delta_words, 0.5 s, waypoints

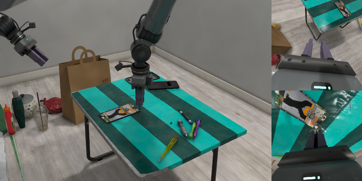R 18 587 1019, 0 100 0, 19 0 98, 13. L -403 500 1214, 69 72 -5, -7 0 -100, 29. Base. Camera 637, 0 47 88, 100 0 0

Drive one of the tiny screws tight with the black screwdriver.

R up 1 near 1 close 13 L right 0 B500500500
